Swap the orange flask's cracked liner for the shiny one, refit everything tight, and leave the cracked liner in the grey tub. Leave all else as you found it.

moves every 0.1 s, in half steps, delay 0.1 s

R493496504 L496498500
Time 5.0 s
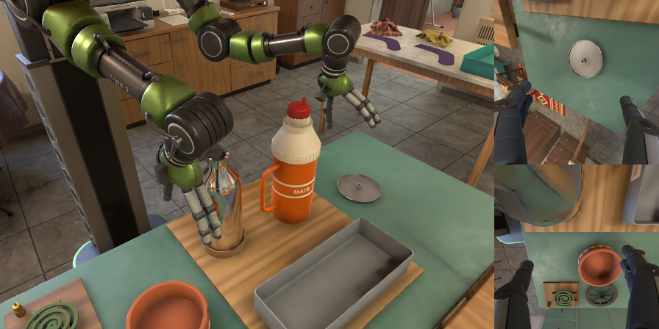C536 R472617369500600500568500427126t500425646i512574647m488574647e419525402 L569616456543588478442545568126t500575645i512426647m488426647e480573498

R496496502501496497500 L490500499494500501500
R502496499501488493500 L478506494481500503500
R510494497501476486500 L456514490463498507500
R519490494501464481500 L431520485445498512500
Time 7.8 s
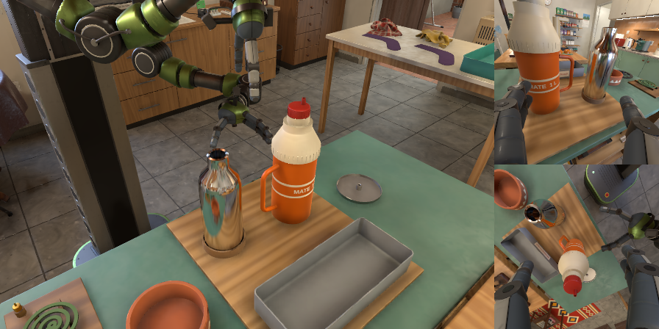C536 R501569419500600500484500599126t500425646i512574647m488574647e422554445 L496623445520519404402500479126t500575645i512426647m488426647e421597531

hold
R496498502
hold
hold
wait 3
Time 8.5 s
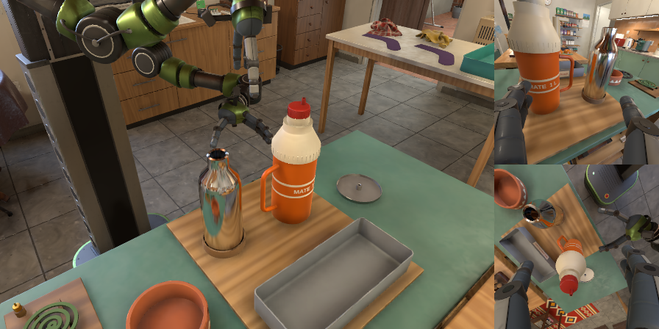C536 R501568421500600500483500599126t500425646i512574647m488574647e422555446 L496623445520519404402500479126t500575645i512426647m488426647e421597531

R495496498 L496496500
R493496499 L493496499
hold
hold
hold
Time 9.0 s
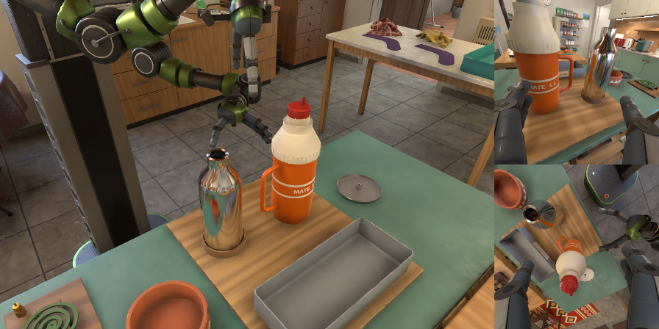C536 R500568421500600500483500599126t500425646i512574647m488574647e422555446 L495623445520519404402500479126t500575645i512426647m488426647e421597531

hold
B504498504
B514494513
B527489524
B538484534
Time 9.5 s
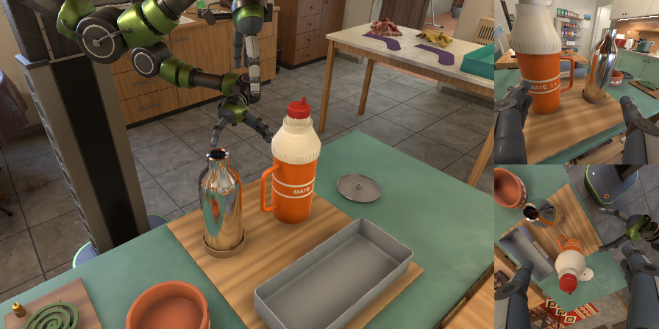C536 R502568421500600500481500598126t500425646i512574647m488574647e424555444 L497622446522519404403500478126t500575645i512426647m488426647e421597529

B544482539
B544482540
B540484536
B530487528
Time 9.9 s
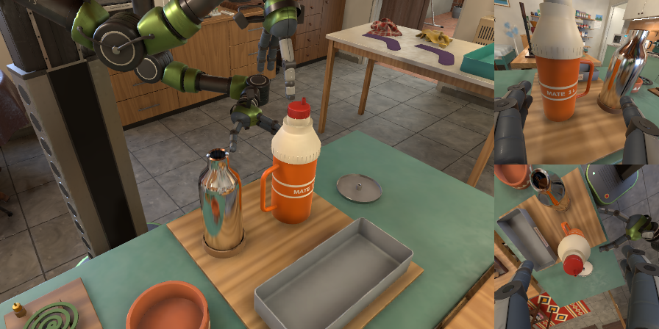C536 R518569416500600500471499596126t500425646i512574647m488574647e437555433 L510623440532519407405500467126t500575645i512426647m488426647e425597517

B517493517
hold
hold
hold
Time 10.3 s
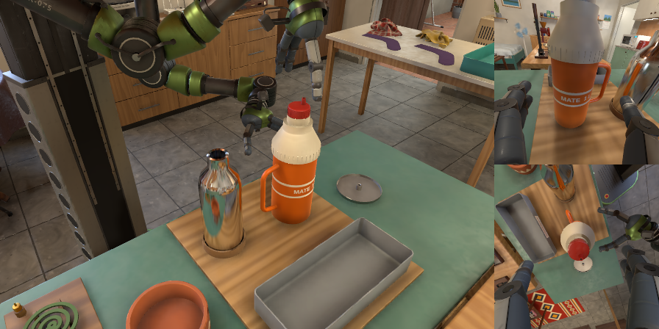C536 R526568417500600500465500594126t500425646i512574647m488574647e444555429 L517623440537519409407500462126t500575645i512426647m488426647e427597512

hold
hold
hold
L499500498
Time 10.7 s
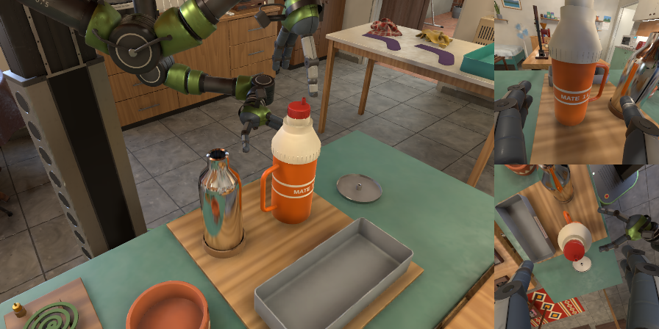C536 R526568418500600500465500594126t500425646i512574647m488574647e444555428 L516623441537519409407500462126t500575645i512426647m488426647e428597512

hold
hold
hold
hold
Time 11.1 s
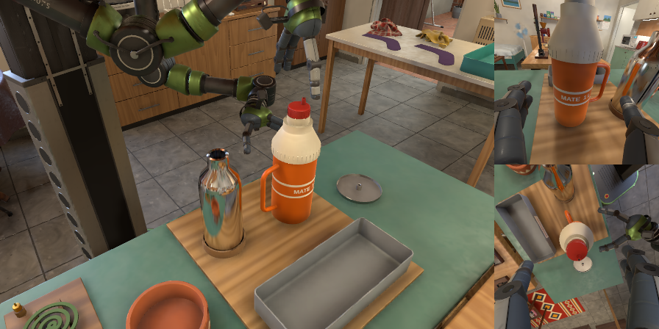C536 R526568417500600500465500594126t500425646i512574647m488574647e444555428 L517623441537519409407500462126t500575645i512426647m488426647e428597512

hold
hold
hold
hold
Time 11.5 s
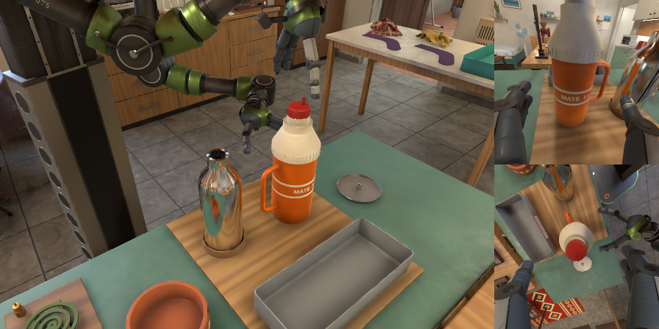C536 R526568417500600500465500594126t500425646i512574647m488574647e444555428 L517623441537519409407500462126t500575645i512426647m488426647e428597512

hold
hold
R498510501500510500500t500504500i500496500m500496500 L507506483500498500500t500496500i500504500m500504500
R500522500500522500500t500512500i500488500m500488500 L519514464t500495502i500504502m500504502
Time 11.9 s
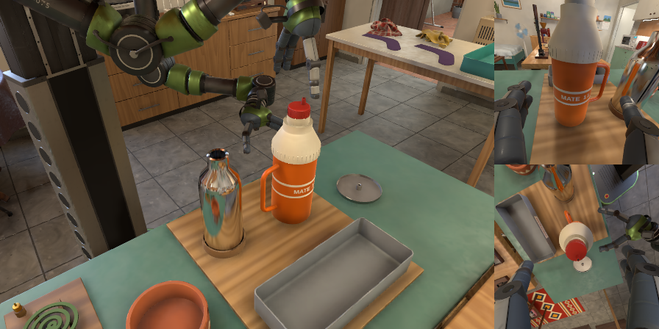C536 R526568418500600500465500594126t500425646i512574647m488574647e444555428 L516623441537519409407500462126t500575645i512426647m488426647e428597512

R503540501500538500500 L528518444502498499500t500497500i500503500m500503500
R504554500500550500500t500511499i500490499m500490499 L534518433t500496500i500504500m500504500
R504564500500556500500t500511499i500489499m500489499 L532518425502498499500i500503499m500503499
R503570501499554498500t500511500i500489500m500489500 L530516425t500493499i500506499m500506499
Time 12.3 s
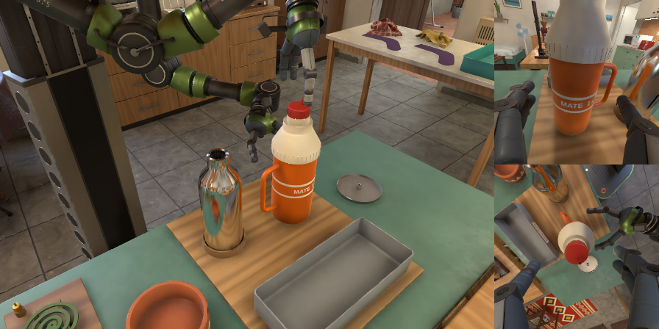C536 R526574418500600500483500599106t500438646i512561647m488561647e445554429 L521626433538519410408500461122t500570646i512431647m488431647e433597511

R500570500499542498500t500512500i500488500m500488500 L526512431t500498500i500501500m500501500
R498568501499528498500t500508501i500494501m500494501 L521508443t500489502i500508502m500508502
R496562500500516500500t500502500i500498500m500498500 L511506462t500496500i500504500m500504500
R496552500500510500500t500505500i500496500m500496500 L504502482t500498499i500503499m500503499
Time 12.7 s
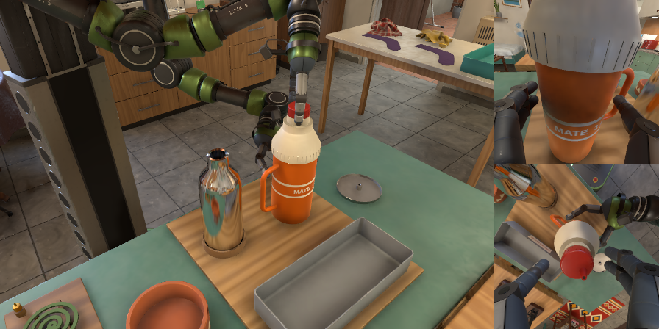C536 R528586418500600500510500599080t500451646i512548647m488548647e446553429 L526628421539519410408500461111t500564646i512436647m488436647e442597507

R496534500t500514499i500489500m500489500 Lt500500499i500501499m500501499
Rt500503500i500498500m500498500 Lt500497499i500503499m500503499
Rt500496500i500502500m500502500 Li500504500m500504500
Rt500492500 Lt500496500i500499500m500505500
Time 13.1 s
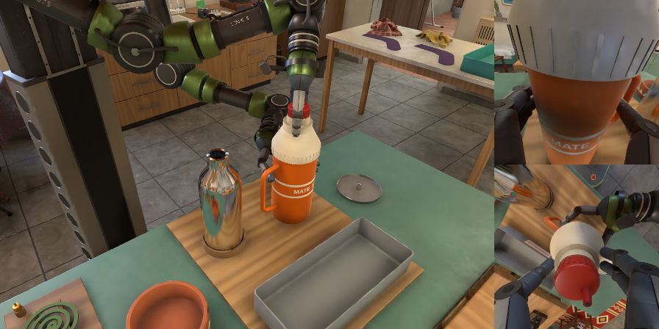C536 R527594418500600500515500599065t500460645i512542647m488542647e445554429 L527629419539519410408500461103t500560646i512440647m488440647e443597507

Rt500496500 Lt500496501i500504501m500503501
Lt500486501i500512501m500511501
Lt500475500i500520501m500520501
Lt500472499i500522501m500523501
Lt500472498i500524500m500524500
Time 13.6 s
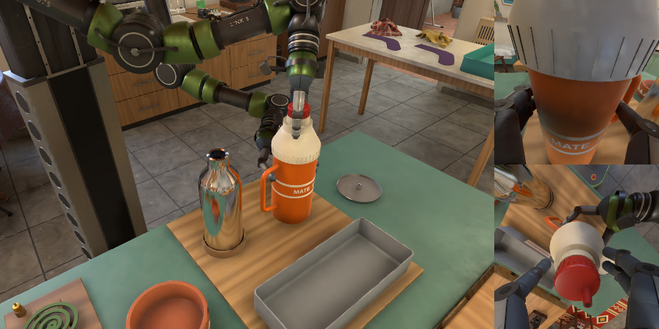C536 R527594418500600500515500599076t500453646i512546647m488546647e445554429 L527629419539519410408500461096t500555646i512442647m488442647e443597507

hold
hold
Lt500473499
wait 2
Rt500505500i500495500m500495500
hold
Rt500505500i500495500m500495500
Rt500505500i500495500m500495500
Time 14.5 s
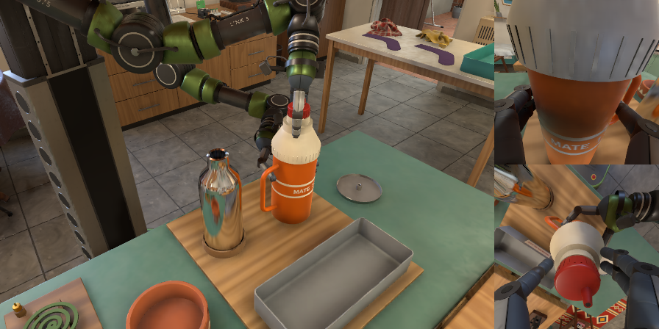C536 R527594418500600500515500599067t500457646i512542647m488542647e445554429 L527629419539519410408500460096t500555645i512442647m488442647e443597507

Rt500505500i500495500m500495500
Rt500505500i500495500m500495500
Rt500501500i500495500m500495500
Ri500499500m500499500
Rt500510498i500493499m500493499
Rt500521495i500486497m500486497
Rt500527493i500480496m500480496
Rm500480496
R497498499500496500500t500526494i500479496m500478496
R499500498500488500500 L497498499500504500500
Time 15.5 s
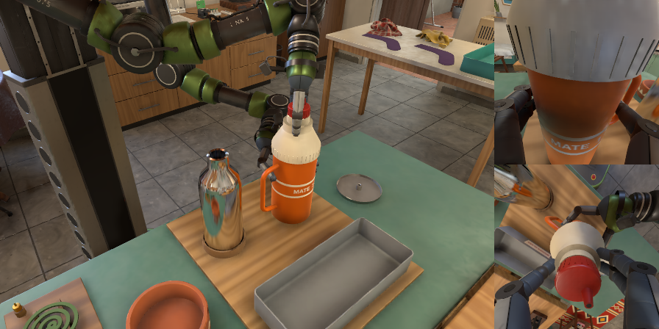C536 R527594418500600500515500599056t500463645i512536646m488537647e445554429 L527629419539520410408500460096t500555645i512442647m488442647e443597507

R499500498500472500500 L497498499500510500500
R500500500502450499500 L498498501500516500500
R500500500502424499500 L498498501500524500500
R500500500500400500500 L500498500500532500500
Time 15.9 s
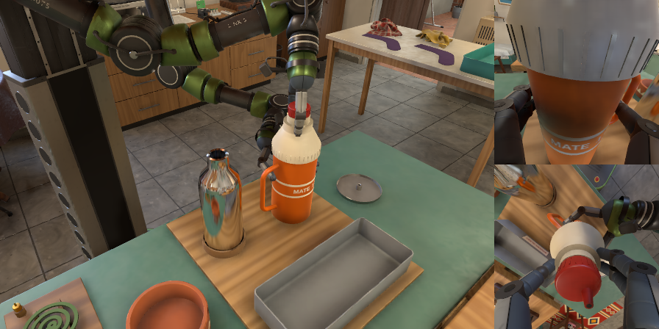C536 R528594418500600501496499600056t500463645i512536646m488537647e442558429 L528629419535519408406500465096t500555645i512442646m488442646e447596505

R497498499499382498500 L499500498500538500500
R497498499499370498500 L499498498500542500500
R497498499501370497500 L499498498500542500500
R500498500501380497500 L501498497500538500500
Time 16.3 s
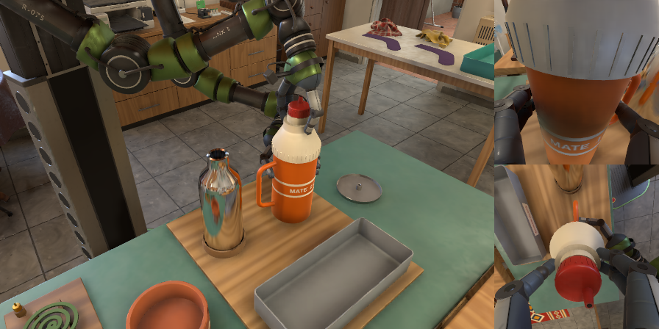C536 R528594418499600500442499581056t500463645i512536647m488537647e436566427 L528629419518519403402500482096t500555645i512442646m488442646e456594503

R500498500501402497500t500513498i500489499m500489499 L501498497500532500500
R498500501499426498500t500499500i500499500m500499500 L501498497500524500500
R498500501500454500500t500498500i500501500m500501500 L498498496500516500500
R497500499500476500500t500498500i500502500m500503500 L496498497500510500500
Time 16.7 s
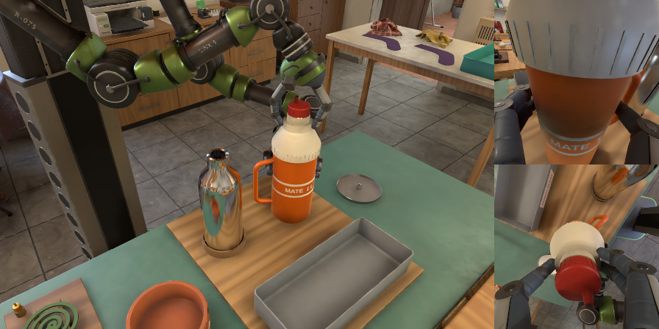C536 R528593418500600500405500532058t500462645i512537647m488538647e431571423 L528629419499519402400500501096t500555645i512442646m488442646e468590499

R496500500502494499500t500497500i500504500m500504500 L495498496500502500500
R495498498502506499500t500493500i500508500m500508500 L494498497500496500500
R495498498500524500500t500493501i500508500m500506500 L494498497500482500500
R495498498500546500500i500505500 L492498498500466500500
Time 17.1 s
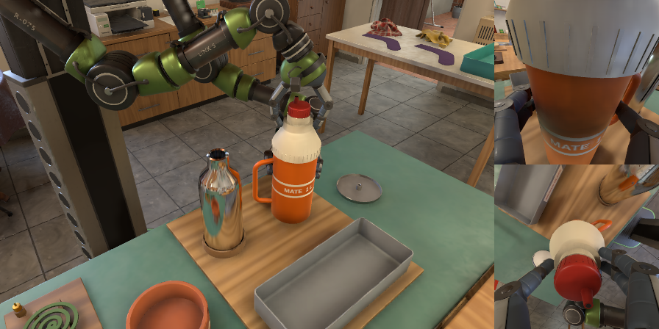C536 R528594418500600500403500523067t500458645i512541647m488542647e431571422 L528629419497519402400500503096t500555645i512442646m488442646e469589499

R495498498500568500500t500498500 L489500497500446500500
R496498500500588500500 L487500498500428500500
R496498500500602500500 L487500498500414500500
R497498499498614501500 L489498497500404500500
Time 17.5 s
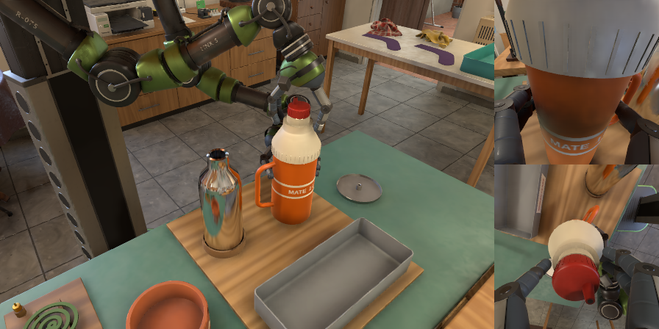C536 R528594418500600501421499561076t500453645i512546647m488546647e434568426 L527629418529519406404501471096t500555645i512442646m488442646e446596506

R499498498497618499500 L489498497500400500500
R499498498497618499500 L491498496499402498500
R498498496497606499500t500506500i500495500m500495500 L492498498499412498500
R497496499500586500500 L493498499499428498500
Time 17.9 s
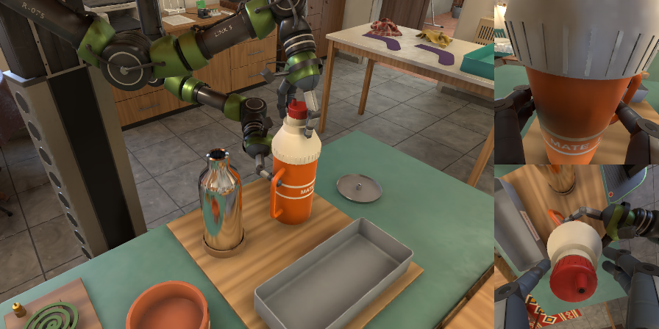C536 R528594418500600501470499595076t500453645i512546647m488546647e439562428 L527629417570520431430500429096t500555645i512442646m488442646e429597513

R497496499500558500500 L492498502499450498500
R497498499500532500500t500505500i500495500m500495500 L494498501500472500500
Ri500495500m500495500
Rt500501500i500499500m500499500
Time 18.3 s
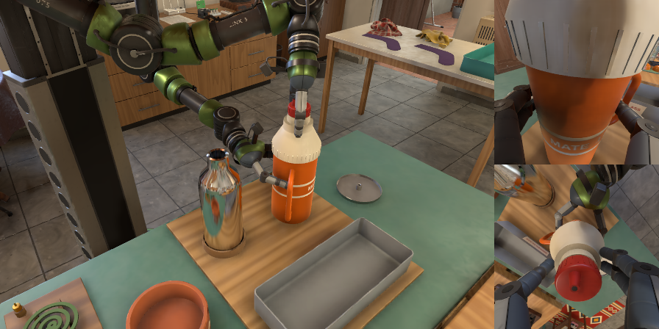C536 R528594418500600500510500599065t500459645i512541647m488541647e445554429 L527629418589519458458500409096t500555645i512442646m488442646e426597517

R496498500500492500500t500506499i500496499m500495499 L496498502499506498500
R497498499500478500500t500512498i500491499m500491499 L499498503499516498500
R497498499500458500500t500516497i500488498m500488498 L499498503500534500500
R497496499500436500500t500512498i500490499m500489499 L500498504500552500500
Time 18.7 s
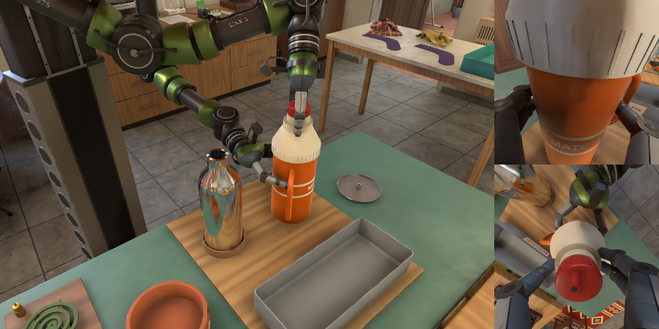C536 R528594418500600500507500600058t500463645i512539646m488539647e444555429 L527629418588519457456500410096t500555645i512442646m488442646e426597517

R496496500500416500500i500490499 L500498504500568500500
R496496502500400500500t500509499i500492499m500492499 L503498505500582500500
R498496501501392497500t500507499i500494499m500493499 L506498506500590500500
R498496501501386497500t500506500i500495500m500495500 L507500505500594500500
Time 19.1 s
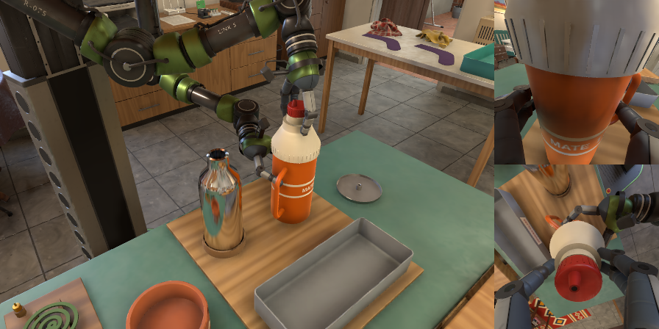C536 R528593418499600500456499590058t500463645i512537646m488538647e437564427 L527629418563519424423500436096t500555645i512442646m488442646e434597510

R500496500501390497500t500506500i500496500m500496500 L509500504500592500500
R500496500500396500500t500506500i500497500 L508500502500586500500
R498496501500412500500t500503500i500498500m500498500 L507498501502572499500
R497498499500432500500t500500499i500499500m500499500 L504498500503556501500
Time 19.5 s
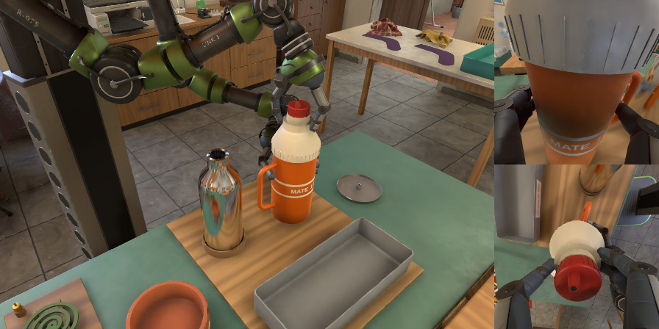C536 R528593418500600500415500552058t500462645i512538647m488538647e433569425 L527629419522518404403500477096t500555645i512442646m488442646e453595504

R496498500502456499500t500498500i500501500m500501500 L499498498503538501500
Rt500497500i500503500m500503500 L497498499500522500500
Rt500497500i500504500m500504500
R495496498500498500500t500493500i500507500m500507500
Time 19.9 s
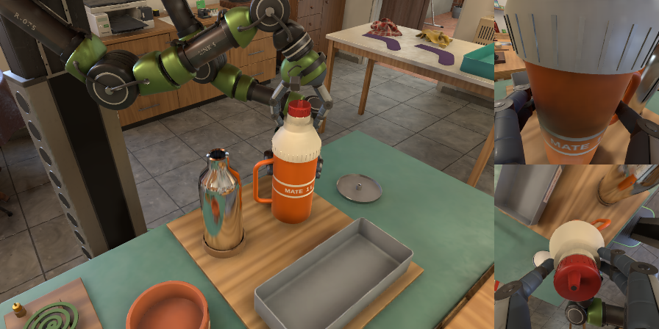C536 R528593418500600500403500523062t500460645i512539647m488539647e431571422 L528629419497519402400500503096t500555645i512442646m488442646e469589499

hold
hold
hold
hold
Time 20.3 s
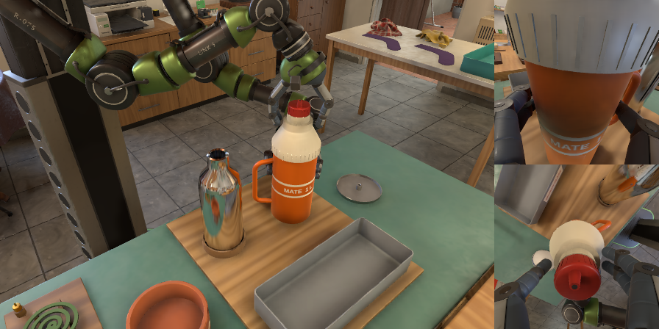C536 R528593418500600500402499522075t500453645i512546647m488546647e431571422 L528629419496519402400500504096t500555645i512442646m488442646e470588498

hold
R497500499499514498500 L495498498502490499500
R496500497499530498500 L495498498502476499500
R496500497499554498500 L492500498500456500500
R495498498500572500500 L489500497500440500500
R497498499500592500500 L486500496500424500500
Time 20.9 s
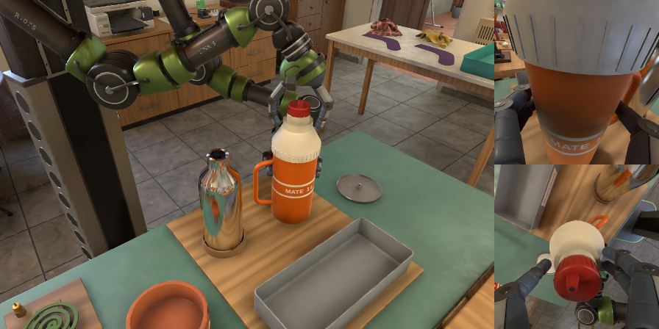C536 R528593418500600500407500536075t500453645i512546647m488546647e431571423 L528629419507519402400501493096t500555645i512442646m488442646e463592501

R497498499500604500500 L486498496500412500500
R497498499497612499500 L486498496498406501500
R497498499497614499500 L489498497497404499500
R499498498497608499500 L490498499499410498500
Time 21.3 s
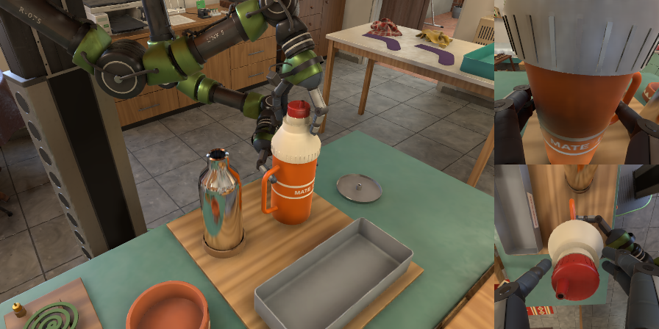C536 R528593418500600501442499581075t500453645i512546647m488546647e436566427 L527629418550520416414500449096t500555645i512442646m488442646e437597508

R499498498500596500500t500505501i500496500m500497500 L491498500499420498500
R497496499500576500500m500496500 L491498500500436500500
R497496499500556500500t500505500i500495500m500496500 L493498499500452500500
R496498500500534500500t500504500i500495500m500496500 L495498498500472500500
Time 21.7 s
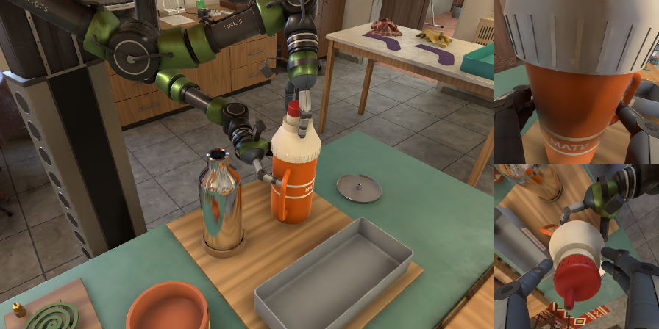C536 R528593418500600500497500600070t500457646i512543647m488544647e443557429 L527629418584519449448500415096t500555645i512442646m488442646e426597516

Rt500505500i500495500m500495500 L496498500499486498500
R496498500i500496500m500495500
R497498499500498500500t500503499m500498499 L497498499500500500500
R497498499500486500500t500509498i500493499m500494499 L498498501500510500500
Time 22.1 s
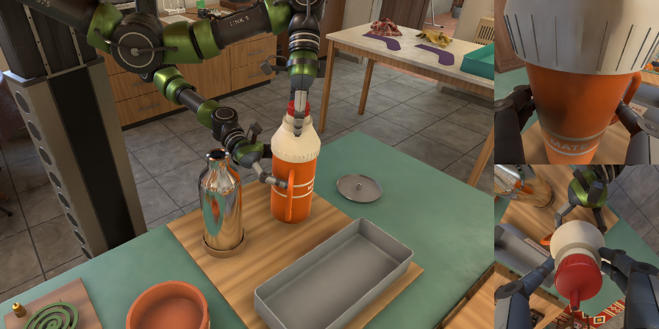C536 R528593418500600500512500599061t500461646i512539647m488539647e445554429 L527629418589519459458500409096t500555645i512442646m488442646e426597517

R497498499500470500500t500516496i500487498m500489498 L499498503500524500500
R497496499500448500500t500514497i500488498 L500498504500542500500
R497496499500426500500t500513498i500487498m500489499 L500498504500560500500
R497496499499406498500t500510499i500490499m500491499 L503498505500576500500
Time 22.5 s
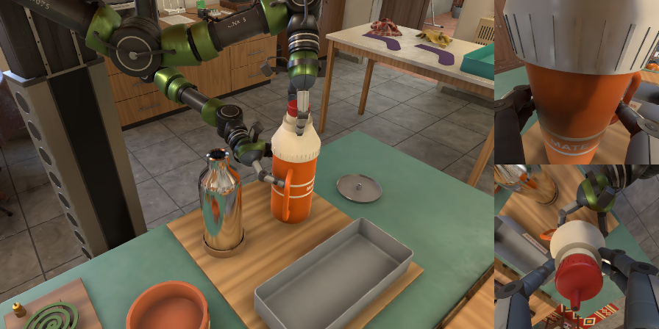C536 R528593418500600500497500600058t500464645i512538647m488538646e443556429 L527629418584519449448500414096t500555645i512442646m488442646e426597517

R496496502499394498500t500509499i500491499m500492499 L506500506500586500500
R498496501499388498500t500508499i500493499m500494499 L506500506500592500500
R498496501500388500500t500507499m500495499 L508500507500594500500
R500496500500394500500i500494499 L509500504500590500500
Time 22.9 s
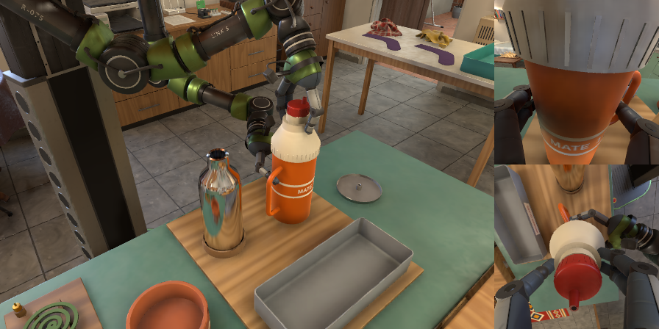C536 R528593418500600500442500581058t500462645i512538647m488538646e436565427 L527629418552519417415500447096t500555645i512442646m488442646e436597509

R499496498502404499500t500505500i500496500m500497500 L509498504500580500500
R497496499501422497500t500502500i500498500m500499500 L505498502501564502500
R495496498501442497500t500499500i500501500m500501500 L503498501503548501500
R495496498500466500500t500498500i500502500m500502500 L498498501503530501500
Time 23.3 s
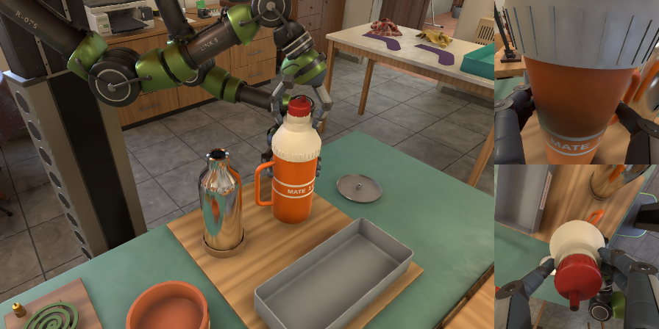C536 R529593418500600500407500536060t500462645i512539647m488538647e432570423 L528629419508518402400500492096t500555645i512442646m488442646e462592501

R495498498500486500500t500497500i500503500m500503500
R496498500500502500500t500496500i500504500m500504500 L496498500500502500500
R496500500500514500500t500493500i500506500m500506500 L495498498500490500500
R496498500500534500500 L492498498500472500500
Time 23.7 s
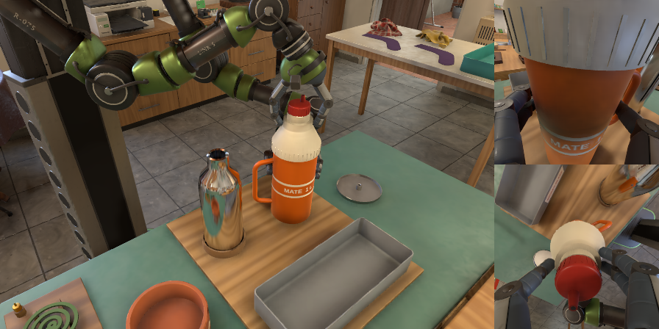C536 R528593418500600500403500523065t500459645i512541647m488541646e431571422 L528629419496519402400500504096t500555645i512442646m488442646e470589499

R496498500500556500500 L490500499500454500500
R496498500500578500500 L487500498500436500500
R496498500500596500500 L486498496500422500500
R496498497500610500500 L486498496500410500500
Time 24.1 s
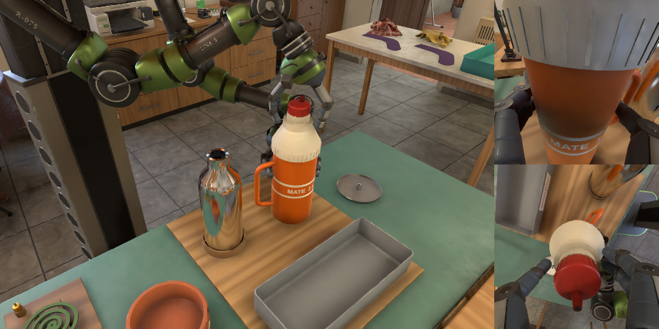C536 R528593418500600500413500549075t500453645i512546647m488546646e432570424 L527629418518519403402501482096t500555645i512442646m488442646e456594503

R496498497500616500500 L488498495500402500500
R499498498497616499500 L491498496499402498500
R499498498497612499500t500504500i500497500m500496500 L491498496499406498500
R499498498497594499500t500505500i500495500m500495500 L493498499499420498500
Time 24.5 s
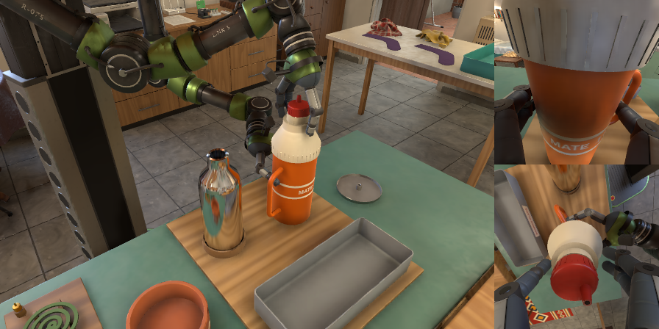C536 R528593418500600501461499592075t500453645i512546647m488546646e439563428 L527629417564520426425501434096t500555645i512442646m488442646e431597512

R497498499500574500500t500505500m500495500 L491498500499436498500
R497498499500546500500t500505500i500495500m500495500 L494498501499460498500
Rt500505500i500495500m500495500
Rt500505500i500495500m500495500 L496498500500494500500
